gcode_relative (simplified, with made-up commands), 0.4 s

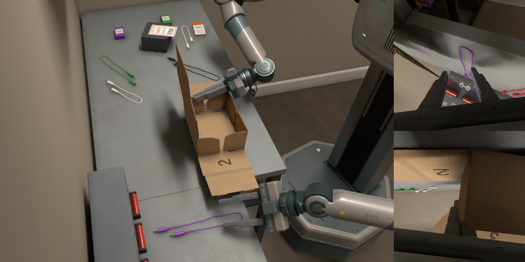R 606 -302 73, 92 -25 -29, 31 94 17, 2. L 760 126 45, 69 -54 -48, 27 81 -53, 55. Base. Camera 1104 540 983, -34 -58 -74, -86 50 1

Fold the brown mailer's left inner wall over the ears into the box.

T1 G91 G1 X2.5 Y7.4 Z0.4 A-6.0 B2.0 C-0.1 S0.4
T2 G91 G1 X-12.4 Y-35.7 Z25.3 A-2.2 B0.5 C-0.1 S54.7
M100 (base) 0.0 0.2 0.1
